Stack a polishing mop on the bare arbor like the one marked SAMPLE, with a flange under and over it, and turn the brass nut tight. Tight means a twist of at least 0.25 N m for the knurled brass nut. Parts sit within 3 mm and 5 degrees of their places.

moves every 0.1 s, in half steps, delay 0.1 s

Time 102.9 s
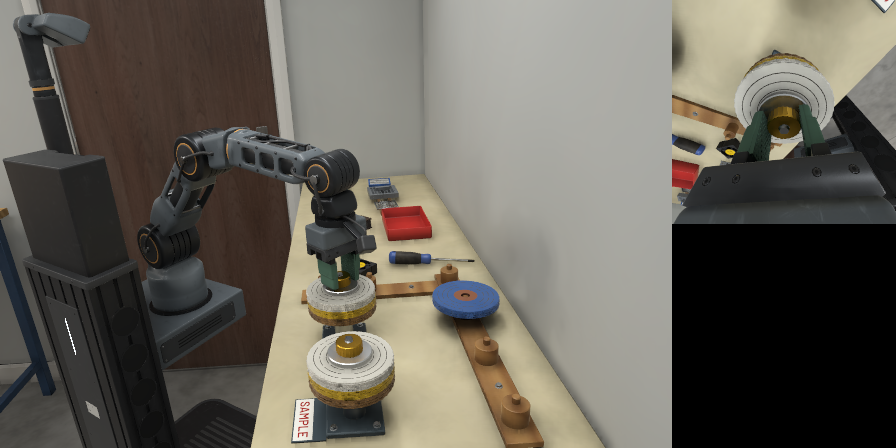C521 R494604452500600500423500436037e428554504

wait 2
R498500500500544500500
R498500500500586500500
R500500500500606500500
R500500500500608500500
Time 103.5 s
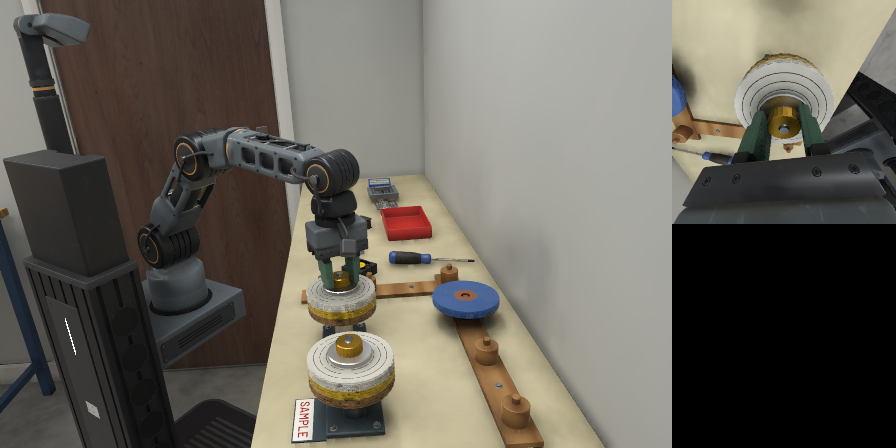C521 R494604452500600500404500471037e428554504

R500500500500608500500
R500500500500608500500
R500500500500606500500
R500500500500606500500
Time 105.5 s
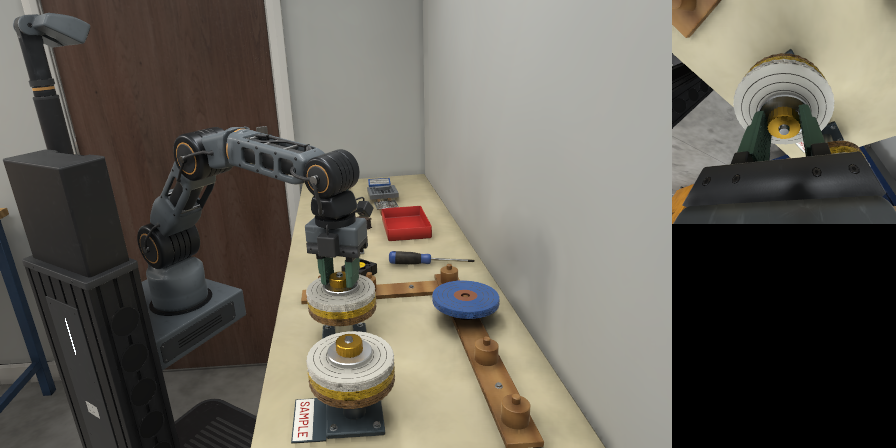C521 R494604453500600500589500454037e428554505

R498500498500606500500
R498500498500608500500
R500500500500608500500
R500500500500602500500
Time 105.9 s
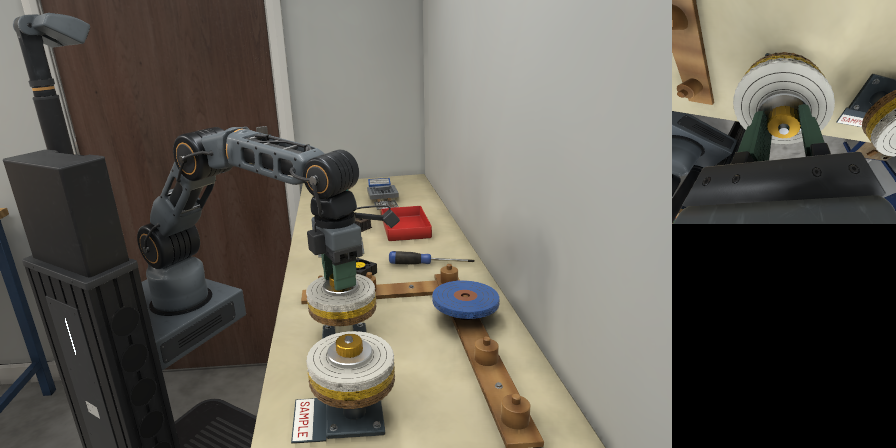C521 R494604452500600500532500405036e428554504

R500500500500568500500
R500500498500530500500
hold
hold
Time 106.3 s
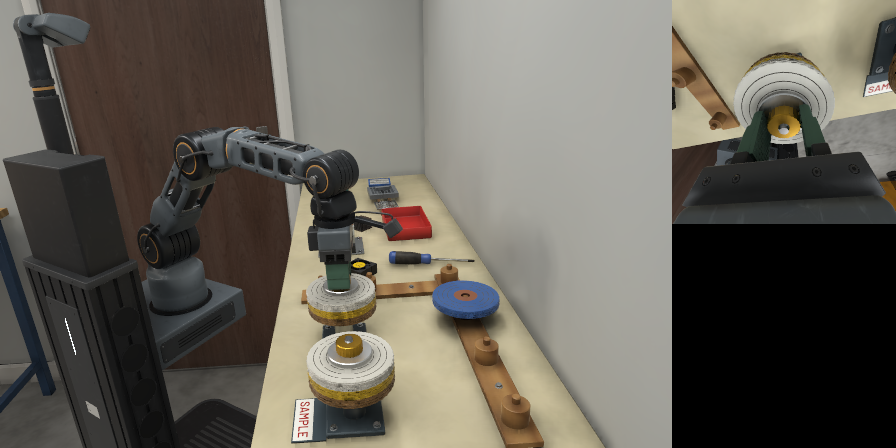C521 R494604453500600500494500400037e428554504

R500500498500500500517
hold
hold
hold
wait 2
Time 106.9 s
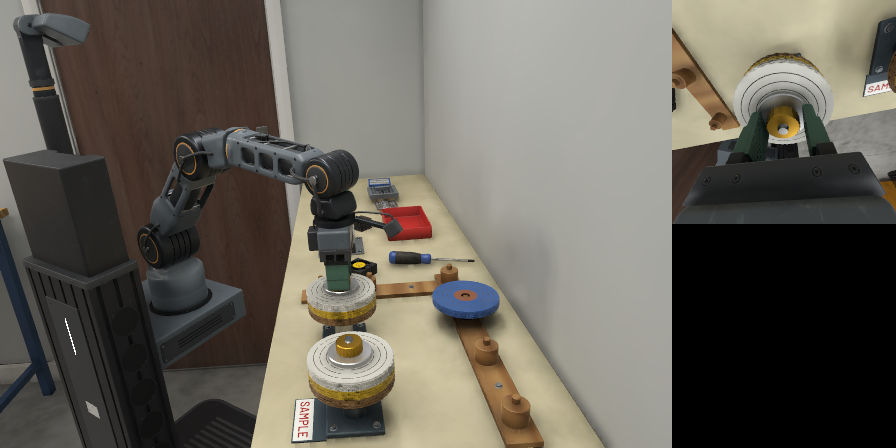C521 R494604452500600500494500400049e428554504

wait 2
R500498502
R500490502
R502480502
R502462498
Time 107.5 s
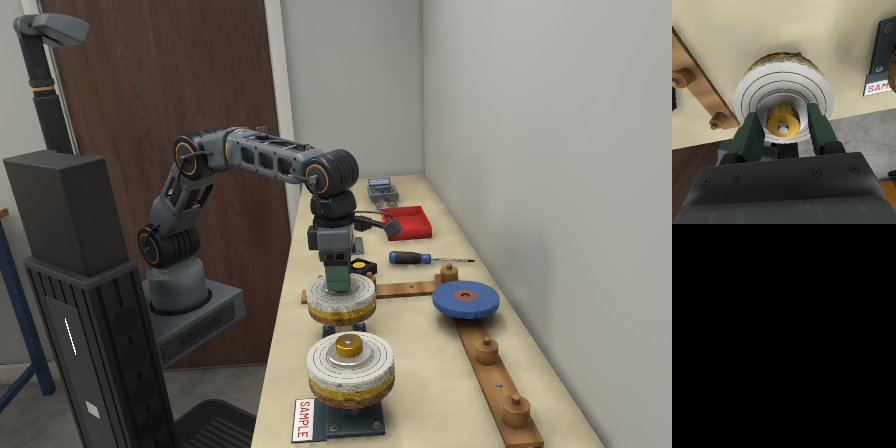C521 R494603452500600500494500400054e428554504

R500448498
R498440500
R500442502
R500456500
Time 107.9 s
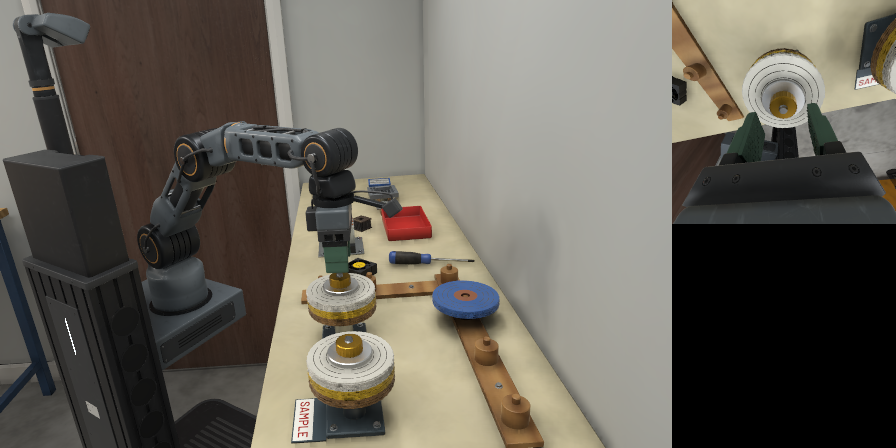C521 R494593452500600500494500400054e428554504

R500472500
R500486500
hold
hold
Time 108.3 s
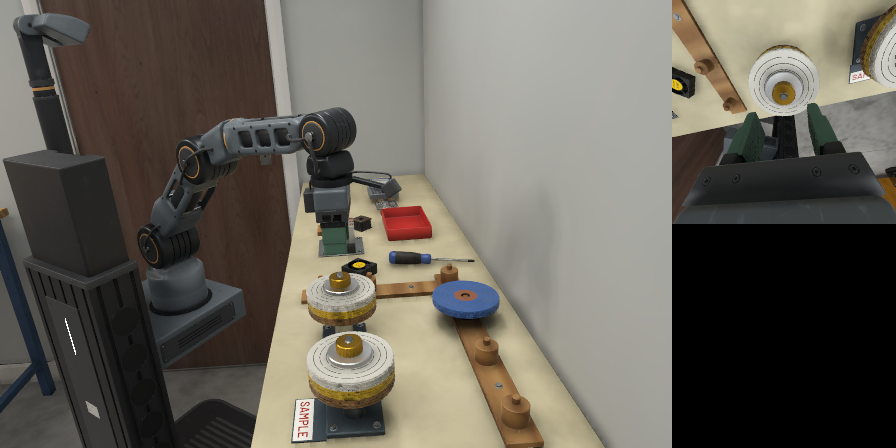C521 R494586453500600500494500400054e429555503

hold
hold
hold
hold
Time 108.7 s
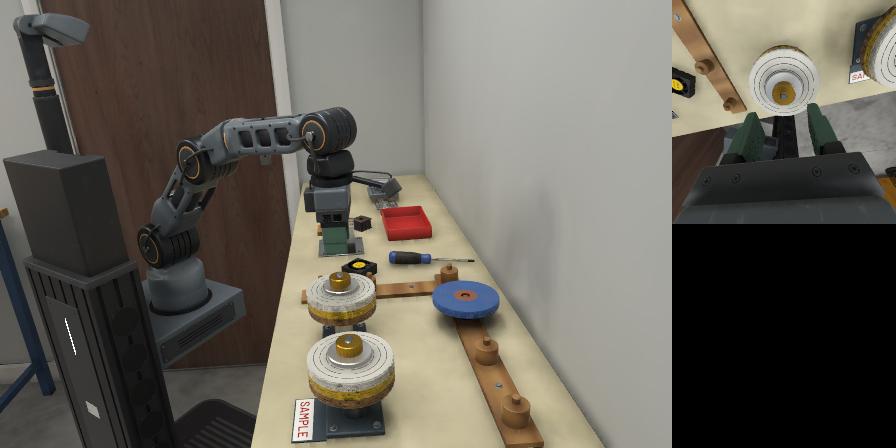C521 R494586453500600500494500400054e429556503

hold
hold
hold
hold
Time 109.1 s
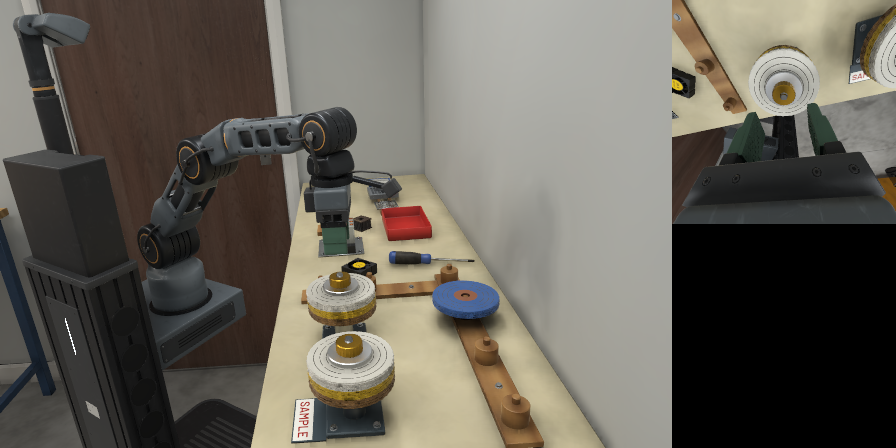C521 R494586453500600500494500400054e429556503

done
